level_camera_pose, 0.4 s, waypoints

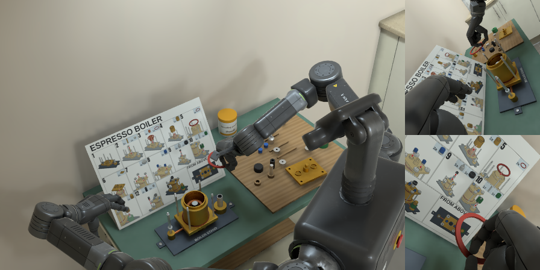R 13 1144 1134, -1 100 3, -48 -3 87, 0, tips 18 36 106, 19 53 108, 7 44 66, -10 42 59, -22 41 54. L -318 1073 857, 19 96 21, -61 28 -74, 96, tips 15 12 123, 21 -106 124, 4 -106 125, -13 -107 122, -28 -104 102. Base. Camera 1281, -4 66 75, 100 6 0
R503786534499600503452497587000t500500500i500500500m500500500r500500500l500500500 L421768464519596521439528426096t500500500i500500500m500500500r500500500l500500500 B500500500

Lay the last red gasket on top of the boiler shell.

R492776513499600505452495587000t500503499i501497498m500501498r500500499l500501499 L420768464
